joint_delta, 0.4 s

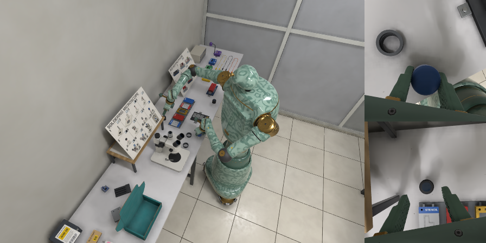R joints 63 69 -70 108 83 -94 -73, 480 -412 126, 27 -21 -94, -61 -79 1, 56. L joints 57 0 -93 97 70 -85 -141, 291 -153 36, 3 -36 -93, -100 -9 0, 40. Torso joints 338. Base. Camera 880 819 1443, -27 -61 -75, -92 40 1

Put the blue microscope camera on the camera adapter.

R436505491480394655328500 L500500500500500500500490 B500500500
